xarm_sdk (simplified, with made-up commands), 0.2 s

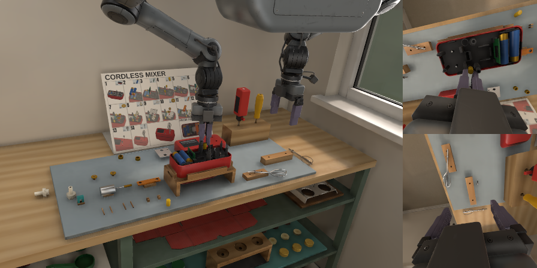R 254 -257 201, 0 0 -100, 100 5 0, 94. L 275 33 135, -13 4 -99, 33 94 0, 10. Base. Camera -599 491 642, 80 -41 -44, -42 -91 7
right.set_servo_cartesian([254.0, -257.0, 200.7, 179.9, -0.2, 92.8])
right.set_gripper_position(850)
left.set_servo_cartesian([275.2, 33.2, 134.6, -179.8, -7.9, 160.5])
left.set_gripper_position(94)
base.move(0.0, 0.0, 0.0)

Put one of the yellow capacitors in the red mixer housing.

right.set_servo_cartesian([254.0, -257.2, 200.9, 180.0, -0.1, 92.7])
left.set_servo_cartesian([275.3, 33.0, 132.6, -179.8, -7.9, 160.5])
left.set_gripper_position(61)
base.move(-0.1, 0.1, 0.0)
